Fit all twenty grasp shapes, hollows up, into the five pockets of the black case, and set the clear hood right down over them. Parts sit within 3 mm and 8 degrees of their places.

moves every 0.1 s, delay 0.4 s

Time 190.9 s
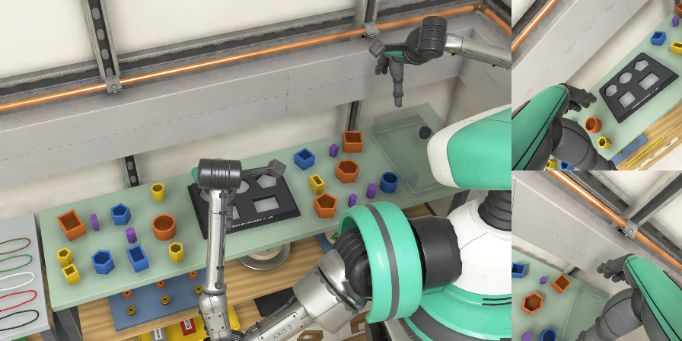C547 R578710515500600501482499598096t515488623i521606624m504606625r487607622l472604602e664688482 L487727442499600500518500402096t515512623i521394624m504394625r487393622l472396602e490741363

hold
B499502501
B497507503
B494514506
B491522509
B489529513
B486534515
B484538517
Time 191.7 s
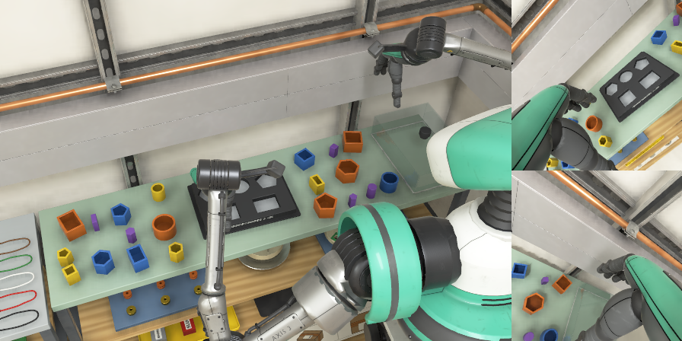C547 R575710513499600500481499598096t515488623i521606624m504606625r487607622l472604602e661688481 L485727440499600500519500402096t515512623i521394624m504394625r487393622l472396602e487741361

B482542518
B481545520
L499500499 B480547521
B481547521
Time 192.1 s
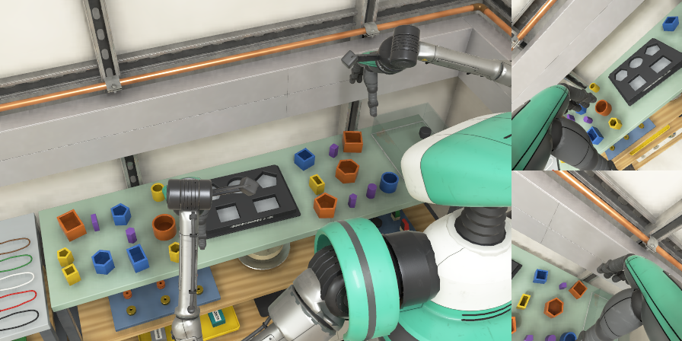C547 R557710504500600501477499597096t515488623i521606624m504606625r487607622l472604602e645688475 L470727427499600500523500403096t515512623i521394624m504394625r487393622l472396602e477741348

B482545520
B483542518
B484538516
B486533514
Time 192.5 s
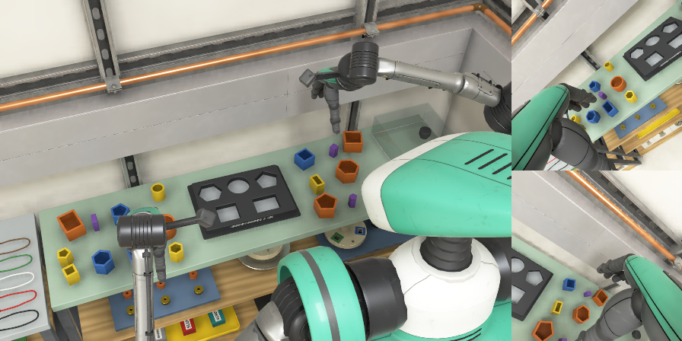C547 R534710489500600501471499596096t515488623i521606624m504606625r487607622l472604602e623688466 L451727407499600500528500404096t515512623i521394624m504394625r487393622l472396602e463741330

B488527512
B491521509
B495513506
B498506503
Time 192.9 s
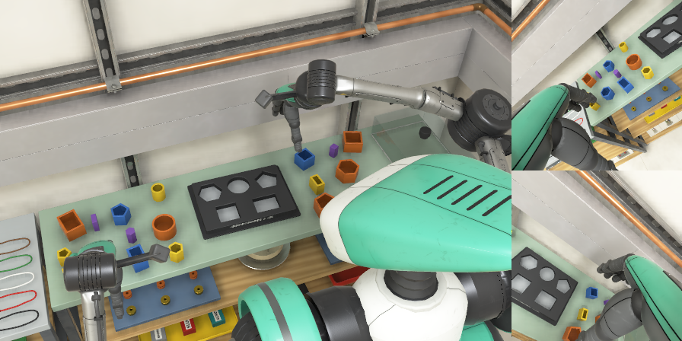C547 R515710476500600501467499594096t515488623i521606624m504606625r487607622l472604602e606688457 L436727391499600500533500406096t515512623i521394624m504394625r487393622l472396602e451741314

hold
hold
hold
hold
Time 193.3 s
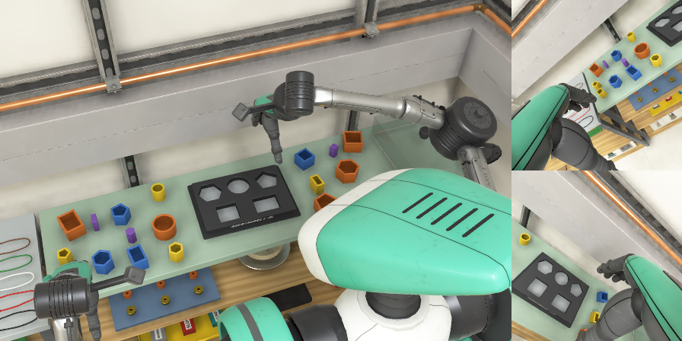C547 R508710471500600501465499594096t515488623i521606624m504606625r487607622l472604602e599688454 L430727384500600500535500406096t515512623i521394624m504394625r487393622l472396602e447741307

hold
hold
hold
hold
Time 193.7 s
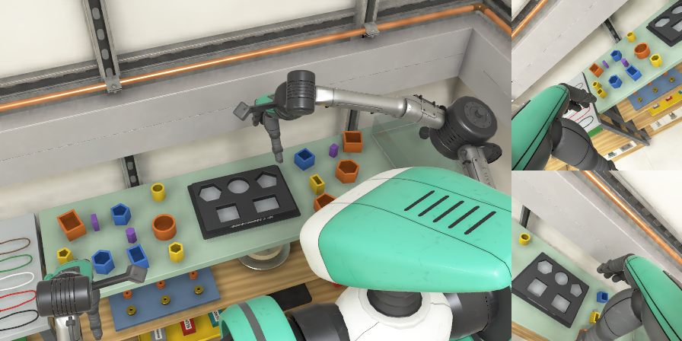C547 R508710471500600501465499594096t515488623i521606624m504606625r487607622l472604602e599688454 L431727384499600500535500406096t515512623i521394624m504394625r487393622l472396602e447741307

R500505500e500503501 L500505500e499508505
R499513501e500509503 L500513500e499520511
R499523502499500500500e500519506 L500521501499500500500e498531516
R500527502e500523507 L499526502e500535516
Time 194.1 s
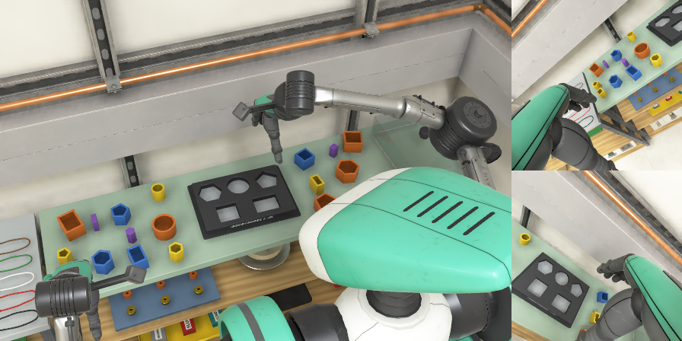C547 R508710471500600501465499594096t515488623i521606624m504606625r487607622l472604602e599688454 L431727384499600500535500406096t515512623i521394624m504394625r487393622l472396602e447741307

R500530502e500525508 L500529502e502536514
R500527501500500499500e499525508 L500527500e502534512
R500523499e498524508 L500523499500500499500e499530511
R500521499e498523508 L500521500e497528511
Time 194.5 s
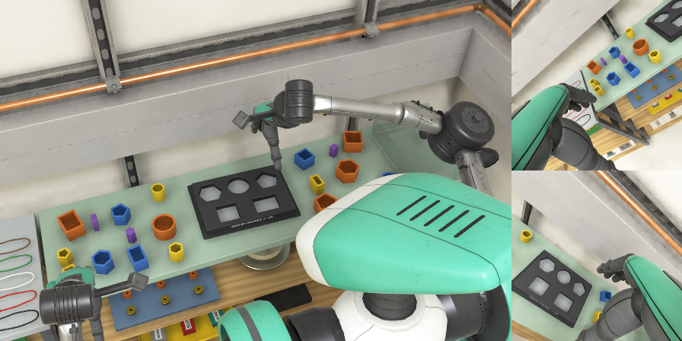C547 R508718472500600500465500594096t515488623i521606624m504606625r487607622l472604602e599695456 L431735384499600499535499406096t515512623i521394624m504394625r487393622l472396602e447752312

R500521500e499523508 L500521500e497528511
R501520500e499523508 L501521500e497527509
R501519499e498523508 L501520499e497525506
R501515498e498521508 L501516499e495521504
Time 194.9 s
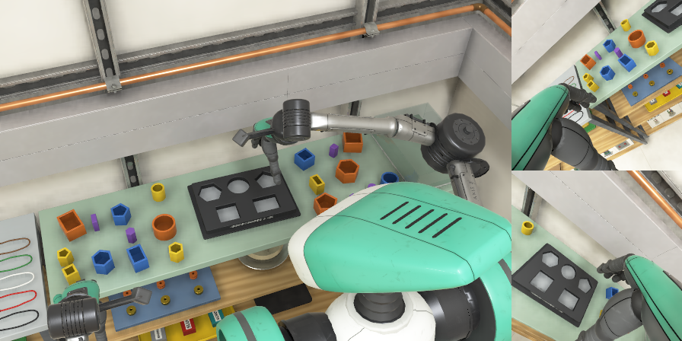C547 R508729472500600500465500594096t515488623i521606624m504606625r487607622l472604602e598705459 L431745385500600499535499406096t515512623i521394624m504394625r487393622l472396602e448766317

R500506498501500501500e498514505 L500508498501500501500e493514503
R501499498 L500501498e496505501
hold
hold
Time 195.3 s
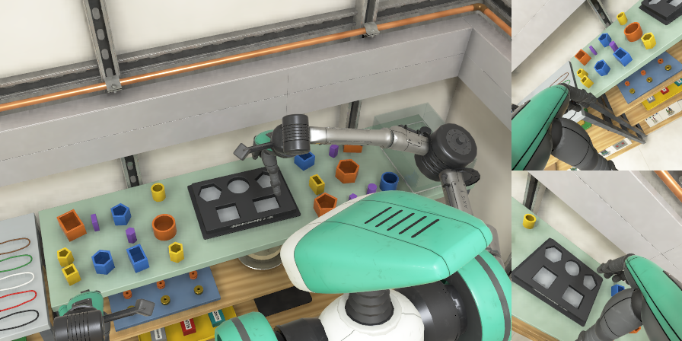C547 R508737472500600500465500594096t515488623i521606624m504606625r487607622l472604602e598714462 L431754384500600499535499406096t515512623i521394624m504394625r487393622l472396602e446776320

R500503499
hold
hold
Li501500500r500507501l500501501
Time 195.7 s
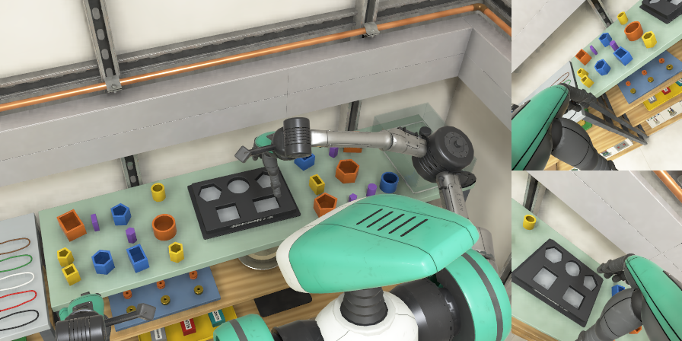C547 R508736471499600501465499594096t515488623i521606624m504606625r487607622l472604602e598715463 L431753384499600500535500406096t515512623i521394624m504394625r487393622l472396602e445777320

Li502500500m501500500r500533498l502518507
Lm502500500r502562474l505549500
Li502500500r502556453l507563474
Lr503532451l505545454
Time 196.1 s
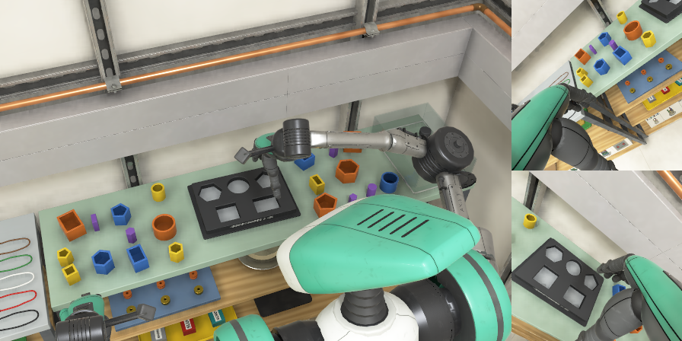C547 R508737471499600501465499594096t515488623i521606624m504606625r487607622l472604602e598715463 L431754384499600500535500406096t515512623i521394624m504394625r487394622l472396602e445777320

Lr502508471l503517458
Ll500501479
Lr500500498l501500496
Lr500499496l501500498
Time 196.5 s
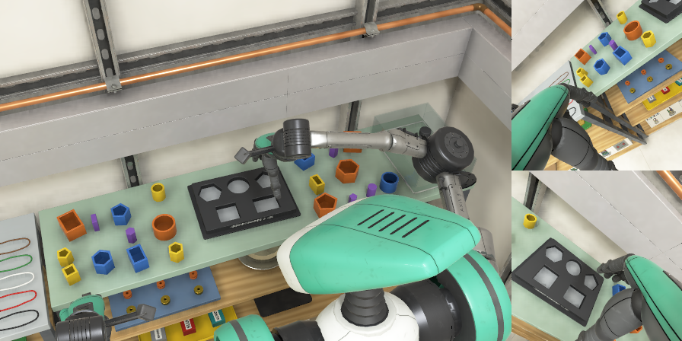C547 R508737471499600501465499594096t515488623i521606624m504606625r487607622l472604602e598715463 L431754384499600500535500406096t515512623i524395624m506394625r490459580l478461582e445777320

Ri501500500r500494501l500499500
Ri502500500m501500500r500467498l502482507
Rm502500500r502438474l505451500
Ri502500500m502500500r502444453l507437475
Rr503468451l505454453
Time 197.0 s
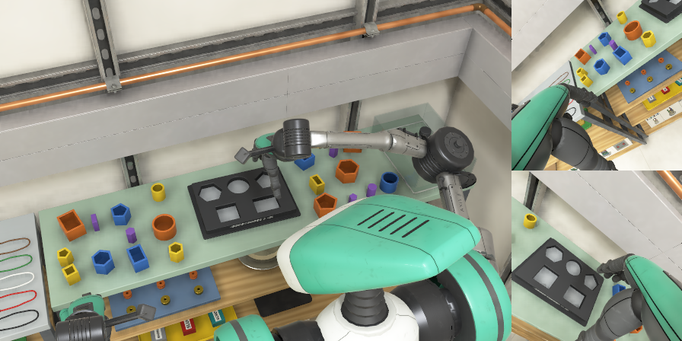C547 R508737471499600501465499594096t515488623i521606624m504606625r487607622l472604602e598715463 L431754384499600500535500406096t515512623i524395624m506394625r490460568l479461561e445777320

Rr502492471l503482460
Rl500499479
Rr500500498l501500496
Rr500501496l501501497
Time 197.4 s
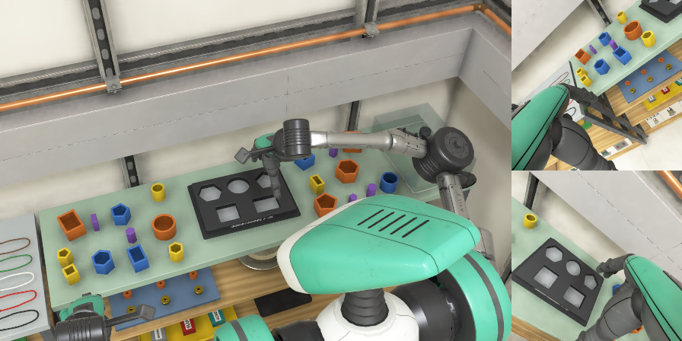C547 R508737471499600501465499594096t515488623i523605624m506606625r490543588l477545593e598715463 L431754384499600500535500406096t515512623i524395624m506394625r490460566l479461560e445777320

L501500502500501499500
Rr500500498l500500499 L501500505501502499500
Rr500500499l500500499 L501499510502503499500e497502507
L502499514503503498500e495503511
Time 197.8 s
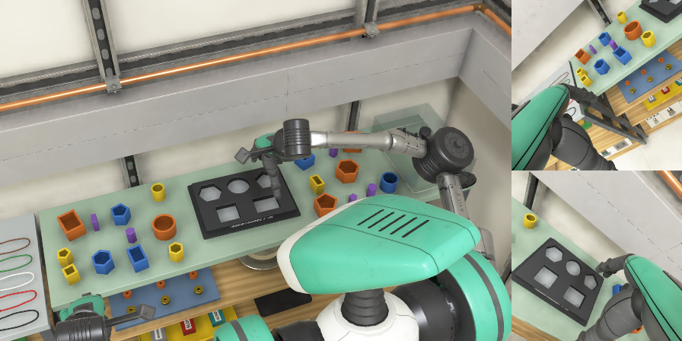C547 R508737471499600501465499594096t515488623i524605624m506606625r490540570l479538562e598715463 L431754384499600500535500406096t515512623i524395624m506394625r490460566l479461560e445777320

L503499518503504497500e494502512
L504500522503505497500e493502513
L505498525504507497500e492501516
L506498529505507497500e492502519
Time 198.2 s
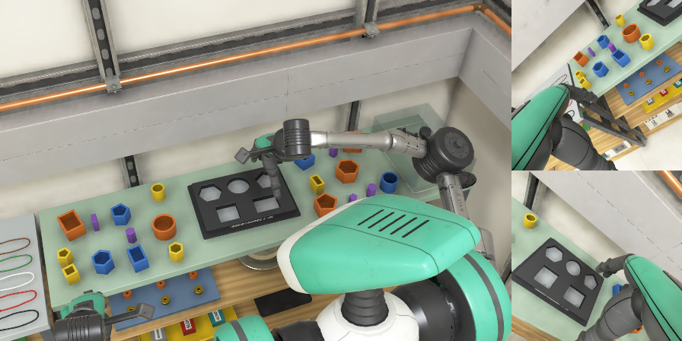C547 R508737471499600501465499594096t515488623i524605624m506606625r490540567l479539560e598715463 L431754387500600502532501405096t515512623i524395624m506394625r490460566l479461560e444778322

L508496532505508497500e491500521
L510496535505508496500e491499523
L513495537505509496500e490498524
L515495539504509497500e490496526
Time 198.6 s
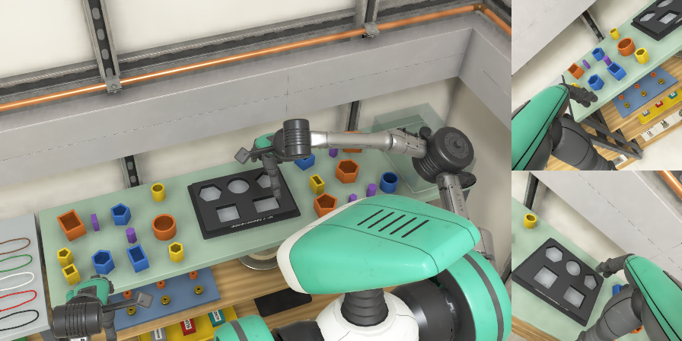C547 R508737471499600501465499594096t515488623i524605624m506606625r490540566l479539560e598715463 L433753396505600506524504403096t515512623i524395624m506394625r490460566l479461560e441778329

L517494540504509497500e489494527
L518494541504509497500e490492527
L520495540503509498500e490491526
L521494540502509499500e491488526
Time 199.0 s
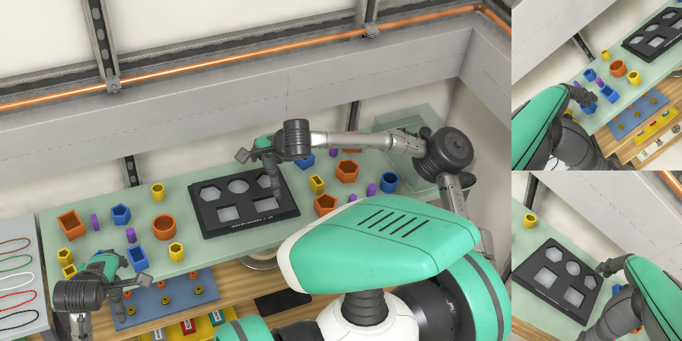C547 R508737471499600501465499594096t515488623i524605624m506606625r490540566l479539560e598715463 L438752411511599511513509401096t515512623i524395624m506394625r490460566l479461560e436776338

L522496538501508499500e491486525
L521497537501506500500e492485524
L520499535500505500500e492484522
L519500534500505501500e493482520
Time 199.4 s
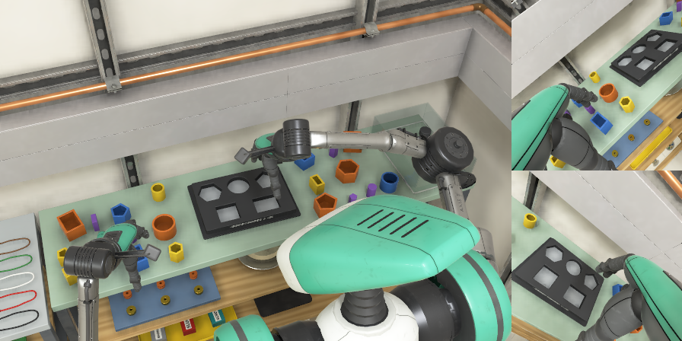C547 R508737471499600501465499594096t515488623i524605624m506606625r490540566l479539560e598715463 L446749427516598512500512401096t515512623i524395624m506394625r490460566l479461560e432771349

L517502531499504502500e493481517
L514504529499502502500e494480514
L511506526499501503500e494479511
L507508524499500503500e495479508
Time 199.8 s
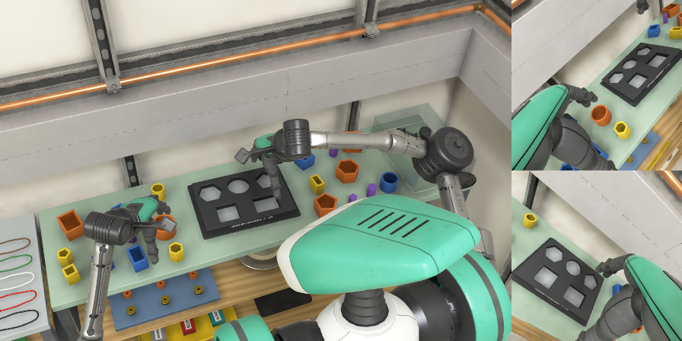C547 R508737471499600501465499594096t515488623i524605624m506606625r490540566l479539560e598715463 L454748442517598510491511401096t515512623i524395624m506394625r490460566l479461560e428764358

L503509522498499503500e495479506
L499509519498498503500e496479505
L496510516499497504500e496480502
L493510514499496504500e497482501
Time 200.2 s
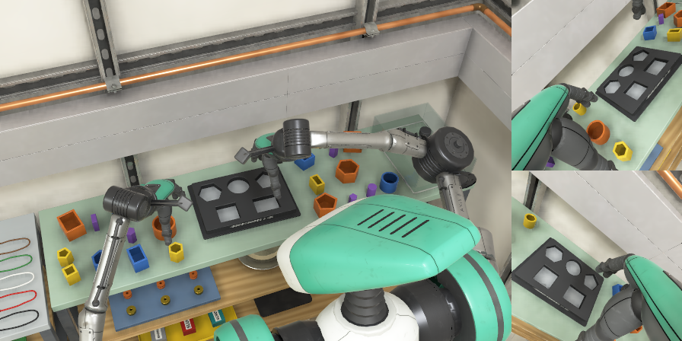C547 R508737471499600501465499594096t515488623i524605624m506606625r490540566l479539560e598715463 L460751453513599506487508401096t515512623i524395624m506394625r490460566l479461560e426755364

L491510513499496504500e498483502
L489509511499496503500e498484500
L488509508499496503500e498486499
L488507506499496503500e499488499
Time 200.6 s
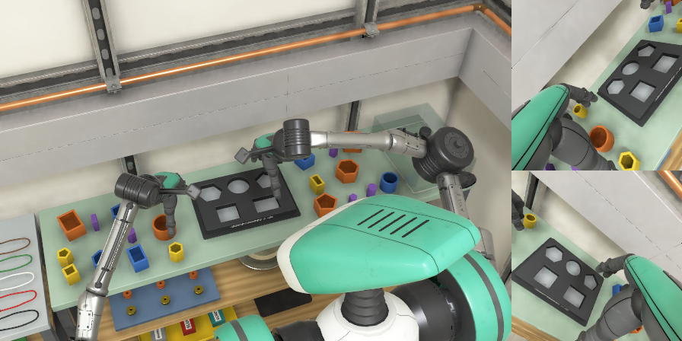C547 R508737471499600501465499594096t515488623i524605624m506606625r490540566l479539560e598715463 L459755461508600503489504401096t515512623i524395624m506394625r490460566l479461560e424747366

L488506505499496503500e499489498
L489505504500497502500e499490497
L491505503500498502500e499493498
L493503502500498501500e500495500
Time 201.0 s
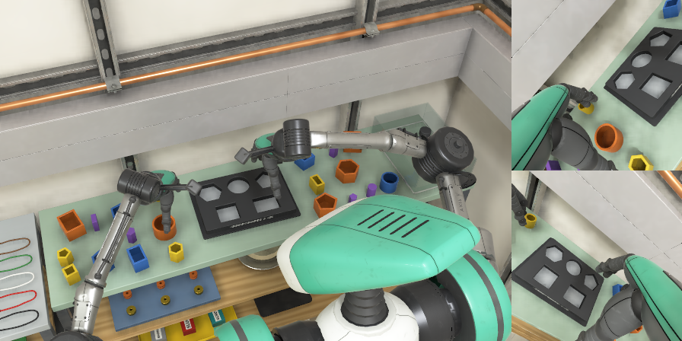C547 R508737471499600501465499594096t515488623i524605624m506606625r490540566l479539560e598715463 L454759465503600501495501400096t515512623i524395624m506394625r490460566l479461560e424742366

L495502501e500497499
L497501500500499501500e500498499
hold
hold
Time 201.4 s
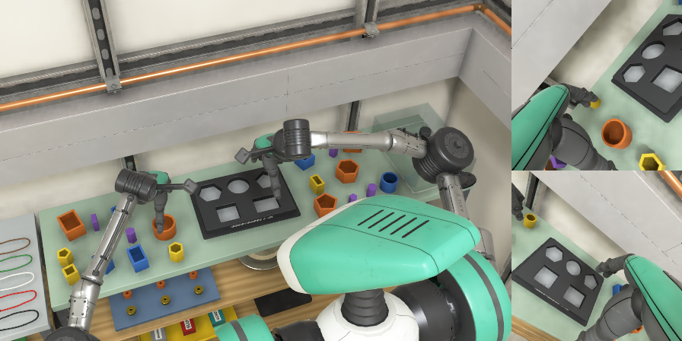C547 R508737471499600501465499594096t515488623i524605624m506606625r490540566l479539560e598715463 L450761467500600500498500400096t515512623i524395624m506394625r490460566l479461560e423738365

R502499501i500498501 L500499501i500502501
R509494507500501500500t500506501i500491501m500494500 L500493504t500494501i500509501m500506500
R518490515500503500500t500511501i500486501m500488500 L500491508t500489501i500514501m500512500
R529490525500504500500t500511501i500488500m500488500 L501508510500501500500t500489501i500512500m500512500
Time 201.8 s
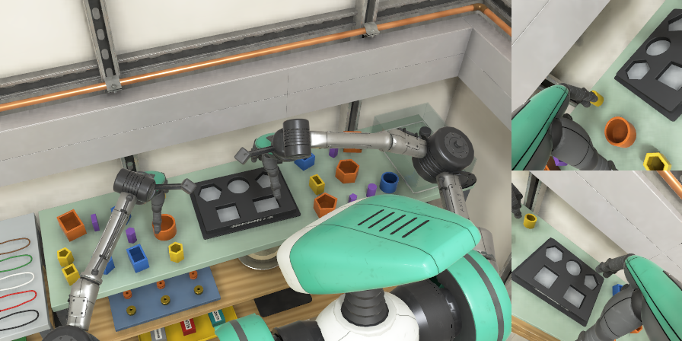C547 R508737471499600501465499594096t515488623i524605624m506606625r490540566l479539560e598715463 L449762467500600500500500400096t515512623i524395624m506394625r490460566l479461560e423738365

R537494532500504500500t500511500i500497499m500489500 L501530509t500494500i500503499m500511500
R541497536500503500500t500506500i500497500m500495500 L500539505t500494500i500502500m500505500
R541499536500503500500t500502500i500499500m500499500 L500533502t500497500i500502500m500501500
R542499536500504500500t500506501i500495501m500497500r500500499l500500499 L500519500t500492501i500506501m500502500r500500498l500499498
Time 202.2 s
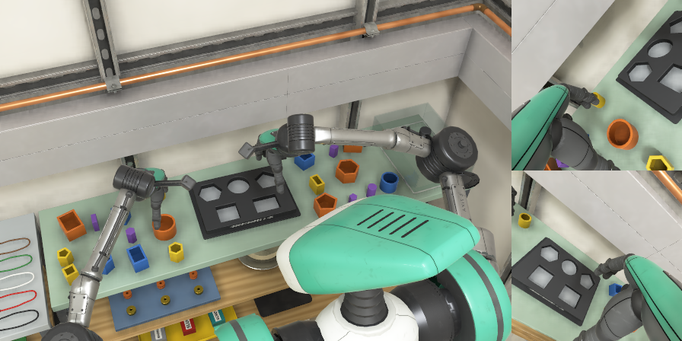C547 R513735475499600501467499595085t515496624i524594626m506598625r490540566l479539560e603715463 L449760469500600500500500400085t515504624i524406626m506402625r490460566l479461560e424738368

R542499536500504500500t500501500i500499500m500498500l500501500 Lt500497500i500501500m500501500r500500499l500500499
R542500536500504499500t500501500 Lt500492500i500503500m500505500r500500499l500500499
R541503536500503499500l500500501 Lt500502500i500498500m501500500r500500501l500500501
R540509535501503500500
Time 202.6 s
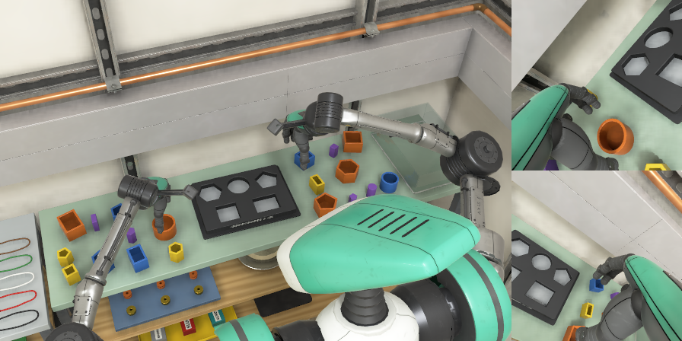C547 R529734490499600500472499596073t515503624i524590625m506591625r490540566l479539560e618718461 L449774471500600500499500400074t515498624i524410625m506409625r490460566l479461560e424742367

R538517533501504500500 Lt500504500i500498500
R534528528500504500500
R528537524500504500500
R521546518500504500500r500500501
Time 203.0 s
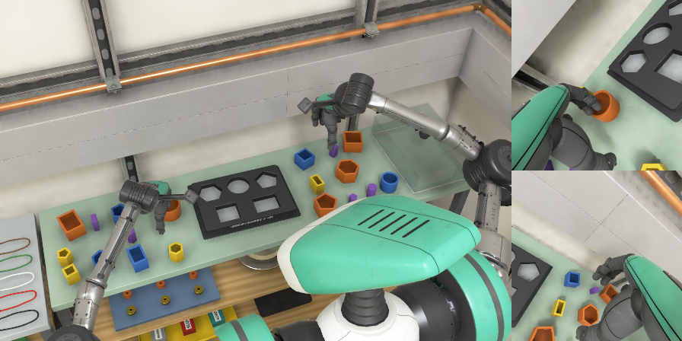C547 R546734505500600500477500597070t515505624i524589625m506589625r490540566l479539560e629722458 L449774471500600500499500400067t515493625i524412626m506411625r490460566l479461559e424742367

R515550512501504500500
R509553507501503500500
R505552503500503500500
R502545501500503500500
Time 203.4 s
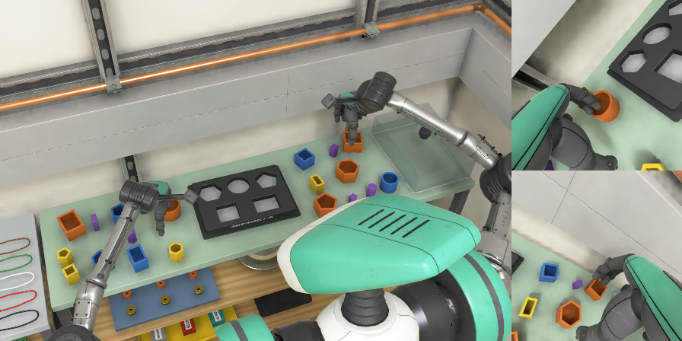C547 R560747516500600500482500598070t515504624i524589625m506589625r490540566l479539560e637729455 L449774471500600500499500400071t515496625i524410626m507410625r490460566l479461560e424742367

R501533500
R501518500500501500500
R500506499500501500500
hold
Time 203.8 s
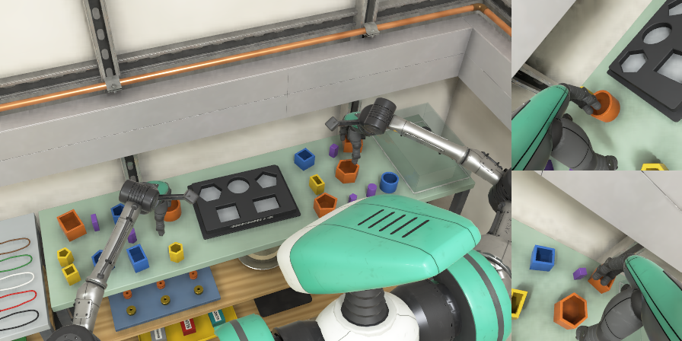C547 R563770519500600500487500599070t515504624i524589625m506589625r490540566l479539560e641736453 L449774471500600500499500400071t515496625i524410626m507410625r490460566l479461560e424742367

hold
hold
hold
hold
